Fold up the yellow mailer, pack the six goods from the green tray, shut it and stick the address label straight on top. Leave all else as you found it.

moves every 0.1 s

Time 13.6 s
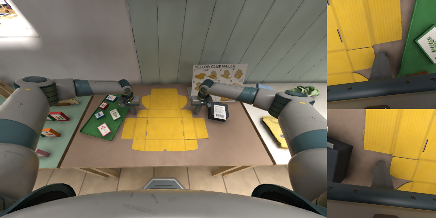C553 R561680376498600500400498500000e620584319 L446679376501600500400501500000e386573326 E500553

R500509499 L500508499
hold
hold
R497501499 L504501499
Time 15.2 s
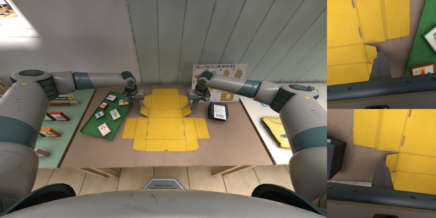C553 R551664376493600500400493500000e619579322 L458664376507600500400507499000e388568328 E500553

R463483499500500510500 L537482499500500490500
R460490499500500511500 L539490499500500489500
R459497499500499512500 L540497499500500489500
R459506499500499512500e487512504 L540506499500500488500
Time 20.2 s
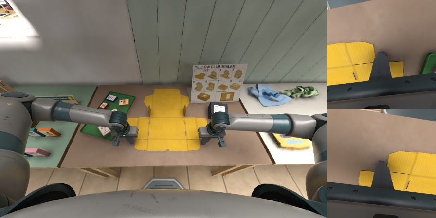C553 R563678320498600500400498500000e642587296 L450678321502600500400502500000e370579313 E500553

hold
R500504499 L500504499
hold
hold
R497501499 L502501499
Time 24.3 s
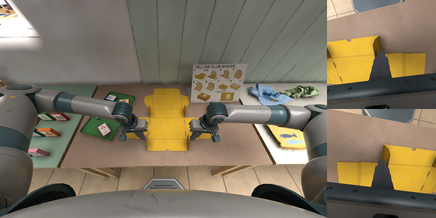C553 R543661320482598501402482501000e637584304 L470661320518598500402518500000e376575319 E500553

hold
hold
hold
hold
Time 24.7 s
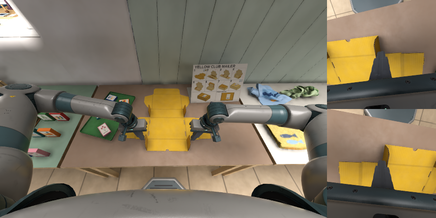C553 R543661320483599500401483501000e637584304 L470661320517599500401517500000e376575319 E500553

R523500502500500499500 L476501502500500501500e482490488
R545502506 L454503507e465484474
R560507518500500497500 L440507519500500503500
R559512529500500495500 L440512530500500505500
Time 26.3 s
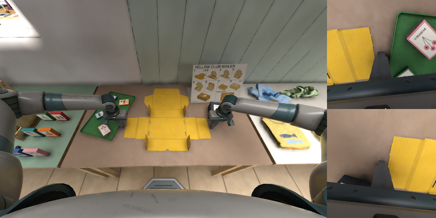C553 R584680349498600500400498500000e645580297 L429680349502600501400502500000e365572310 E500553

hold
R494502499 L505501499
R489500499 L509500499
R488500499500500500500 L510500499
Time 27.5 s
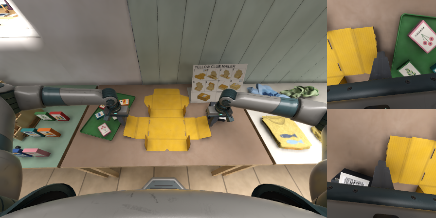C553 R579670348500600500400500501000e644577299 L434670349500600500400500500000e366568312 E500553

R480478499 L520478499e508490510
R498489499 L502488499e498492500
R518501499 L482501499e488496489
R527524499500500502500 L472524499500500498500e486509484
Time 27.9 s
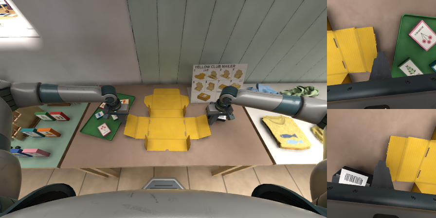C553 R578666348499600500400499500000e644575299 L434666349501600500400501500000e365565312 E500553

R523541498500500503500 L476541499500500497500e492519487
R509540498500500504500 L490540498500500496500
R496523500501500505500 L503524499500500495500
R486497500501500509500 L514497500501500491500
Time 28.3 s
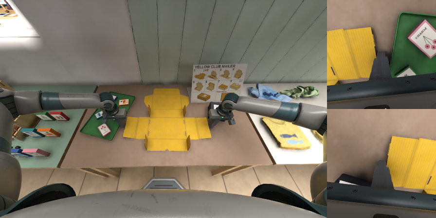C553 R581678348494600500400494500000e645579296 L431678349506600499400506500000e363570308 E500553

R481476499501500514500 L519476499501500486500
R475459498500500518500 L525459498501500482500
R466451498500500520500 L534450498500500480500
R458449499500500519500 L542449498500500481500e492487494
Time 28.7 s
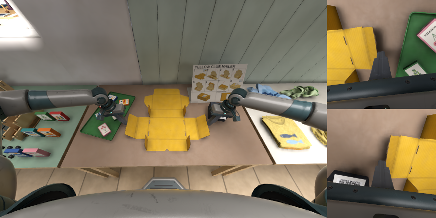C553 R573665348475597500403475501000e649576292 L439665349525597500403525500000e359568304 E500553

R453451500500500517500 L548451499500500483500e499488502
R446456501 L553456499500500488500
R442462500e483495528 L557462499
R439471499500500501500 L560471499500500499500
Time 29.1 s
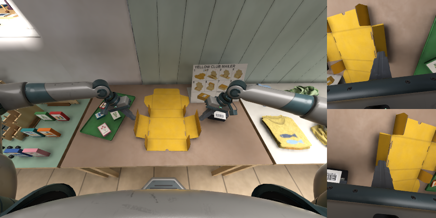C553 R556651348464593500407464501000e647574295 L457651349537593500407537500000e360564307 E500553

R439480499500500498500 L561481499500500503500
R439492499500500496500 L562491498500500505500
R441500500500500495500 L559500498500500505500e554501544
R453505499 L546505498e543504532
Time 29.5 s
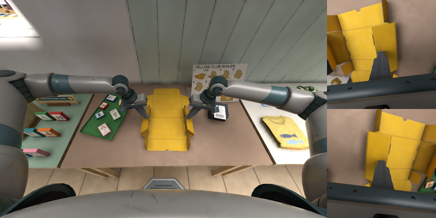C553 R535648348468595500405468501000e635575310 L477648348532595500405532500000e375564321 E500553

R472503499 L528504498500500502500
R504492498500500497500 L495492499500500502500
R533479498500500495500 L467479499500501504500
R552471498500500493500e526473483 L447471499500500507500
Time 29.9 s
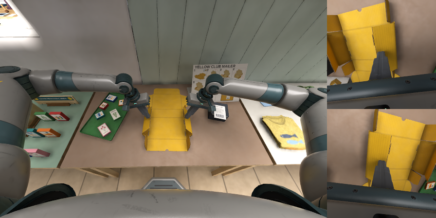C553 R538645348472596500404472501000e632575313 L475645348528596500404528500000e379562323 E500553

R555472498500500491500e527471482 L445471499501500509500
R539480498 L460480499
R521490499 L478490499500500504500
R507497500500499498500
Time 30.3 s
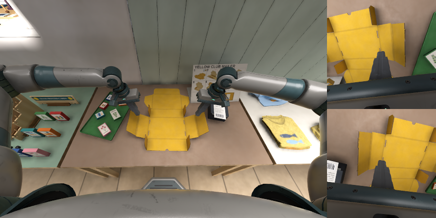C553 R550639348478598500402478501000e639567308 L463639349522598501402522500000e371555319 E500553

R502499500
L500499499
hold
hold
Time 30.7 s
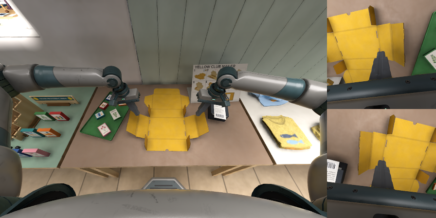C553 R550639348479598500402479500000e639567308 L463639348521598500402521500000e371555318 E500553

R488503499502488499540 L502502491501511502540
R476507499504476499540 L505504484502522503540
R466510499505466498540 L507507479503530503540e513499510
R464510499506463498540 L507507478503532503540
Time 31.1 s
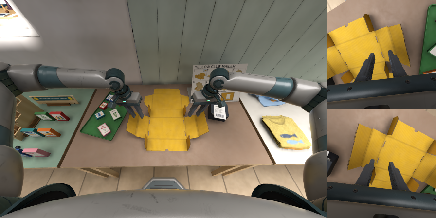C553 R542641348481598499406481473056e634568313 L464641344518598498405518524054e373555320 E500553

R463510498506463498540 L507507477504533503540
R464510498506463498539 L508506476504533503521
R464510498506463498500 L508507476504533504500
R463510499506462498500e463503526 L508507477503533504500
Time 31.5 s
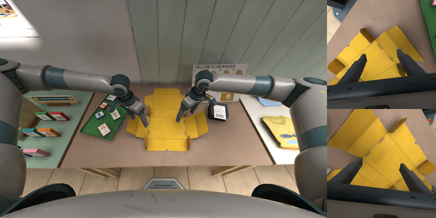C553 R530645348484599498426486434110e623571322 L467643336513599496421512560090e377555323 E500553

R463511499506462498500e462502525 L507507478503533504500
R464511499506463498500e462502523 L508507478503533503500
R464511499507463498500e461503521 L508507478503532503500
R464513499507463498500e461504519 L508507477503532503500
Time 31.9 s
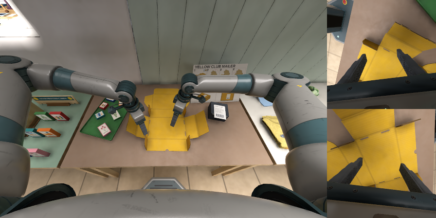C553 R518649348488599498462494408110e610571330 L470646329507600496449507586090e383555327 E500553

R465522499506464498500 L507509477504533504500
R468533499505467499500 L508512477504533504500
R477548499504476499500 L508520478503532504500e527507514
R487557499503486500500 L508529480503530503500
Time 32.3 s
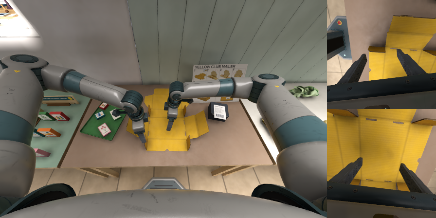C553 R508662348490599499496499400110e598576334 L472651322502600499485502599090e391557331 E500553

R495557499 L506540485502522502500
R500549499 L504548490501514501500
R500535499 L502548495
R500523499 L500542497
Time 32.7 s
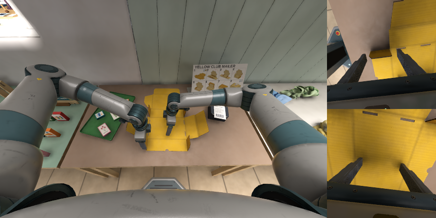C553 R507678348490599500499500400110e594586332 L473667319500600499501501600090e396566333 E500553

R500512499 L499528499501500500500
hold
hold
hold
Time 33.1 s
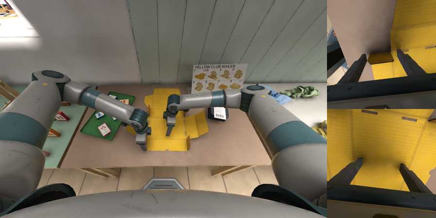C553 R507679348490599500499500400110e594588332 L473672319500600500501500600090e397571332 E500553

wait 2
R501507498 L501499503
R501510498 L501498507
R501511498 L501494510
L500490510
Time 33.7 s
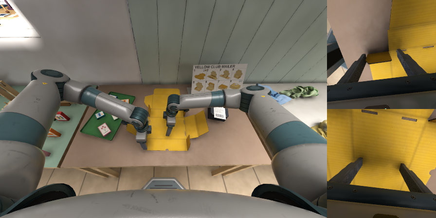C553 R507679349490599500499500400110e594588332 L474671321500600500501500600090e397571333 E500553

L500483514
L501478520e499478504
Re498503499 L501476527e500476505
L501478532e500475504
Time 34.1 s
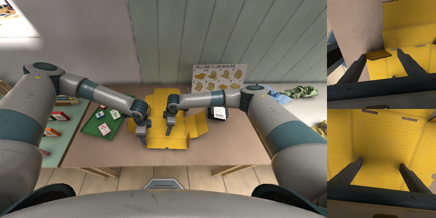C553 R507679349490599500499500400109e593588333 L474664327500600499501501600092e396565334 E500553

L501482536e500479503
L501487539e500485502
L502493540
L502499540
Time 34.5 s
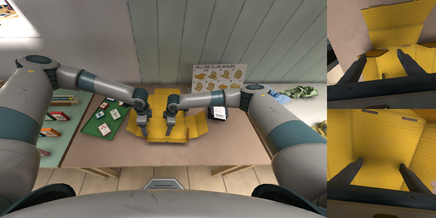C553 R507679349490599500499500400109e593587333 L474660339500600498501502600091e396559335 E500553

L501505538
L501509535
L500511528
R501508497 L500511521
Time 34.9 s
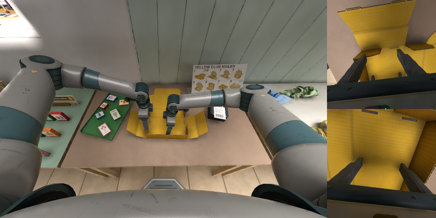C553 R507679349490599500499500400109e593587333 L474662349500600499501501600090e398559336 E500553

R501490497 L500508512
R501469497
R501448498
R500437498
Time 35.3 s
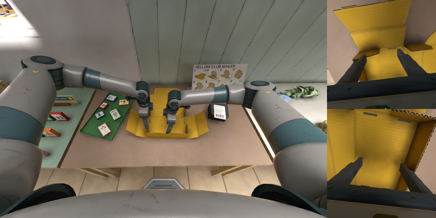C553 R507669348490599500499500400110e595583333 L474662351500600498501502600091e399560335 E500553

R500442488499500500500
R500453479498500500500
R500482471497500500500e502490502
R500512470496499500500e499508498
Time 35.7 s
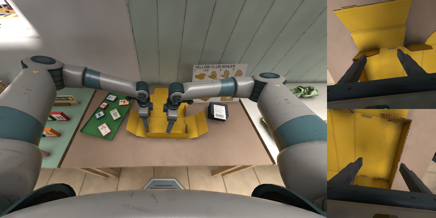C553 R507656341489599499499499400110e598575335 L475662351500600498501502600090e399560336 E500553

R500539480
R500551494
R500551506
R500545511
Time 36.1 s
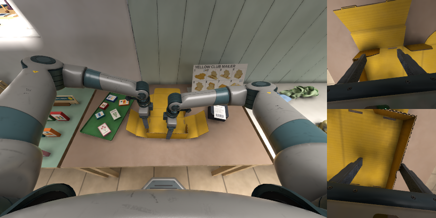C553 R507672339489599496500496400110e596583333 L474662351500600498501502600091e399560336 E500553

R501534509
R500525504
R500517501
R500514499
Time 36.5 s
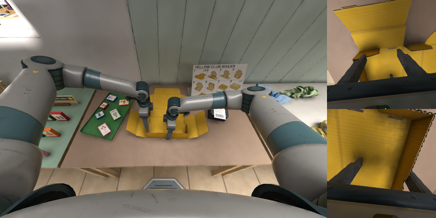C553 R507679342490599498499498400109e595589332 L474662351500600498501502600090e399560336 E500553

hold
R500513499498500500500
L500505502
hold
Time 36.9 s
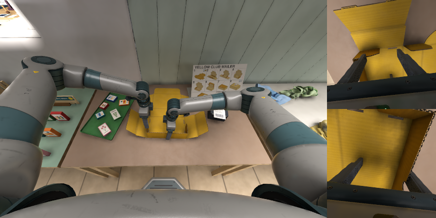C552 R507680342490600501499501400108e594589332 L474662352500600499501501600090e399560337 E500553

hold
L500489510
L500476521
L500474539502500500500e506482504
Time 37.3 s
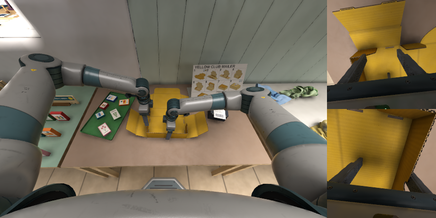C553 R507680343490599502499501400110e594589332 L474659354500600499501501600090e399558337 E500553

L500483550e513489506
L500493560e517495507
L500501561500501500500
L500517550
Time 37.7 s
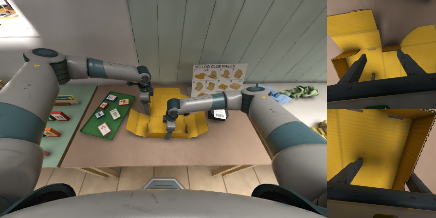C553 R507679342490599502499502400110e594589332 L474655375500600499502501600090e404555339 E500553

L500534534
L500545517
L499545506
L499531497e506517499
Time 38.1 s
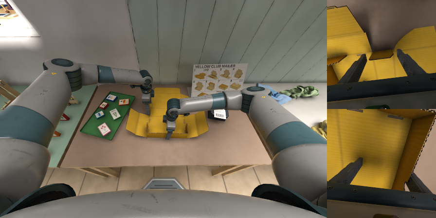C553 R507679342490599502499502400110e594589332 L474667381500600499502501600090e410564339 E500553

L499515491
L500500489
L500491489501500500500
L500484487
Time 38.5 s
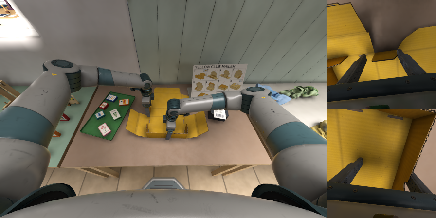C553 R507679342490599502499502400110e594589332 L474670378500600501502499600091e409565339 E500553

L500480481
L500478474
L500479469
L500484463
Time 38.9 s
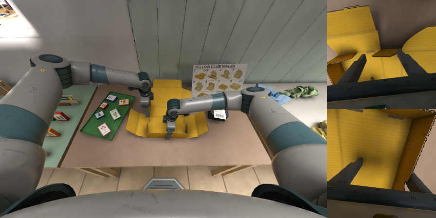C553 R507679342490599502499502400110e594589331 L474662371500600503502497600092e404560338 E500553

L500489460
L499496459e491495497
L499502459
L499507461
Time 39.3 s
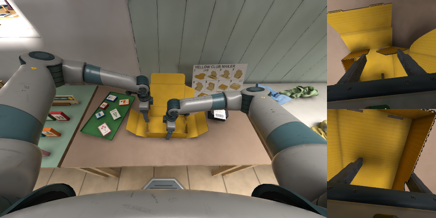C553 R507680342490599502499502400110e594589332 L474659359500600503502497600090e400557337 E500553

L499511464
L499513471
L499513478
L500510486
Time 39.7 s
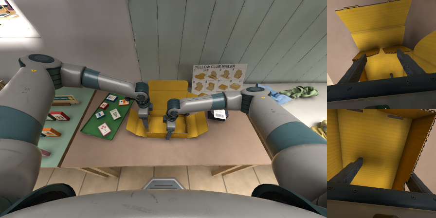C553 R507680342490599502499502400110e594589332 L474661351500600503502497600088e398559336 E500553

hold
hold
L500508493
hold
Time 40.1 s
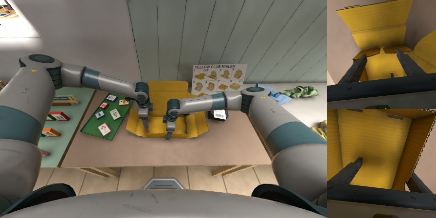C553 R507680342490599502499502400111e594589332 L474661351500600501502499600088e398559336 E500553

hold
L500510498499500500482
R501506498 L500511501
R501482496 L500510504
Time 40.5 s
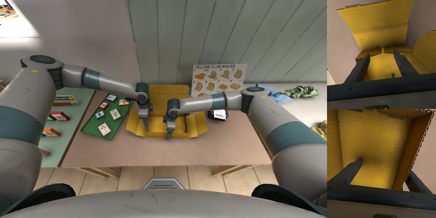C553 R507679342490599502499502400110e594589332 L474662350500600500502500600070e399559336 E500553

R501454495e506471509
R501427496e509456512
R505417497498503500500e513450511
R523427498498513499500e527457501
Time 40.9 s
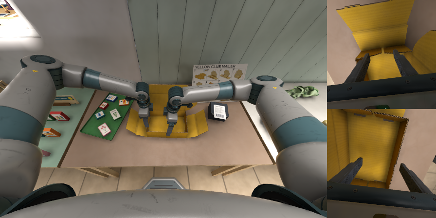C553 R508657341489599498497498400110e597578334 L475662351500600500502500600069e399559336 E500553

R545444501497525499500e546466488
R565466504496536499500
R576482506496542499500
R581492507497545498500
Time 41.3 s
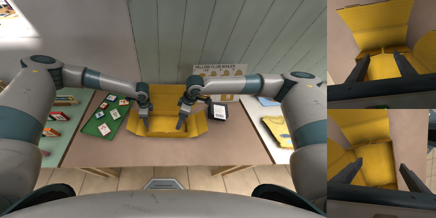C553 R529646342490599499457494410110e615569328 L474662351500600500502500600069e399559336 E500553

R582496507497546497500
R582497507497546497500
R582498507497546498500e553490451
R582497507497546498500e549488450
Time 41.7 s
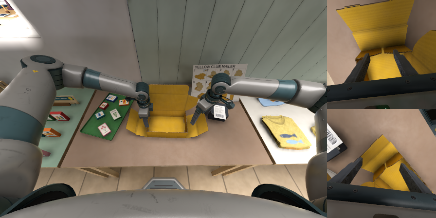C553 R557645345492600500417493445110e636567312 L474662351500600500502500600069e399559336 E500553

R582497507497546498500e543487451
R581497507497545497500
R575497507497542497500
R552498504498530498500
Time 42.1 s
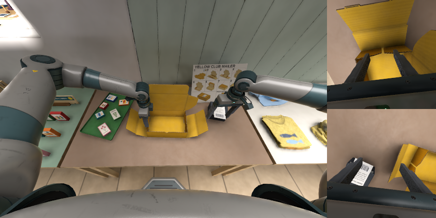C553 R583644348494600500400494494110e650562295 L474662351499600500502500600069e398559336 E500553

R527499502
hold
hold
hold
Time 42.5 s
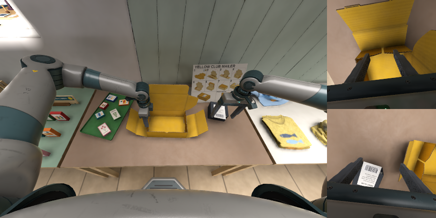C553 R588644348495600500400495503110e653562291 L474662351499600500502500600069e399559336 E500553

hold
hold
R499500501
hold
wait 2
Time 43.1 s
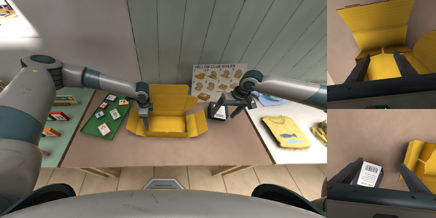C553 R588644348495600500400495502110e652562291 L474662351499600500502500600069e399559336 E500553

R489513503500500500460
R481527505500500500460
R478539505500500500460
R481541504500500501479
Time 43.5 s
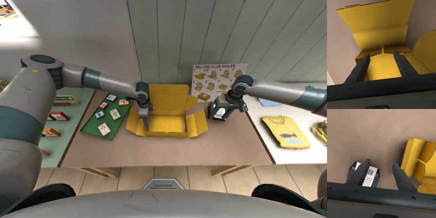C553 R582653350495600500400495502055e649566295 L474662351499600500502500600069e399559336 E500553

R478531502500500508500e493514506
R471516501501500515500e500509497
R465500501501500522500
R460488501501500524500
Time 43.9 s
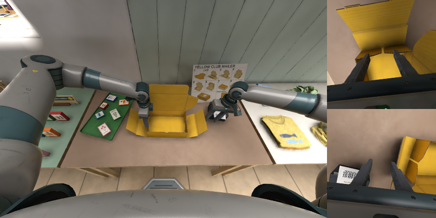C553 R573658350478597500403478502054e648570296 L474662351499600500502500600069e399559336 E500553

R454481501501500524500
R449478502501501521500
R443481502501501517500
R439487502501500514500
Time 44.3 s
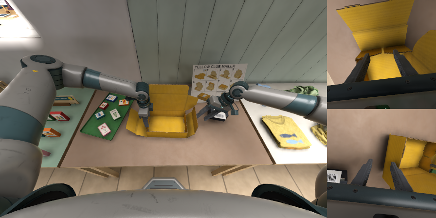C553 R558653351457590501410457503054e648572295 L474662351499600500502500600069e398559336 E500553

R436495502500500511500e479515524
R438504501500500509500e475516527
R451515501e477519522
R468525500e480521515
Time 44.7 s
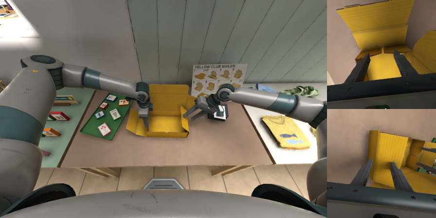C553 R537654351447585502415447502054e641578302 L474662351500600500502500600069e399559336 E500553

R483528499500500498500e483517512
R491526499500500494500
R495520499500499488500
R495515499499499483500
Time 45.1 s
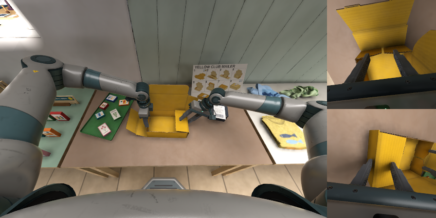C553 R534662351454589501411454502054e636582306 L474662351499600500502500600069e399559336 E500553

R495512500499500479500
R495511500499500477500
R496513500500500477500
R496514500500500477500
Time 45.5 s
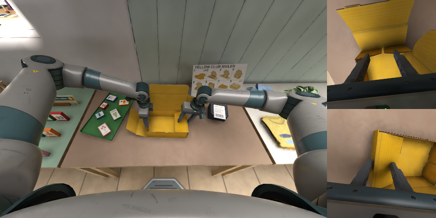C553 R532666351477597501403477502054e625582317 L474662351500600500502500600070e399559336 E500553

R497517501500500479500
R497519501499500481500
R498522500499500486500e467506519
R498522500500500491500e477507511
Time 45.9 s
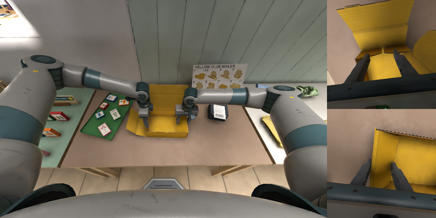C553 R532672351498600500400498503055e612582326 L475662351500600500502500600069e399559336 E500553

R499520499
R499518499
R499514499
hold
